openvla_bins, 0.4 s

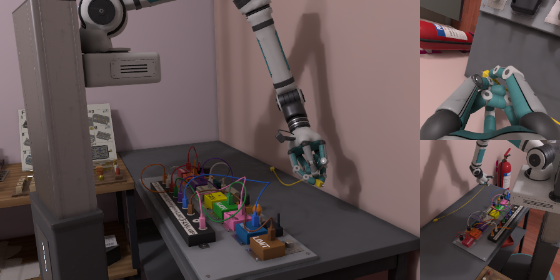R 290 107 1056, 20 90 -39, 31 32 89, 16, tips 0 11 131, 11 -5 145, -14 -19 84, -8 11 146, 15 8 111. Base. Camera 445, -4 -98 -19

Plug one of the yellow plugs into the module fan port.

54 102 108 198 118 126 20 128 128 128 128 128 128 128 128 128 128 128 128 128 128 128 128 128 128
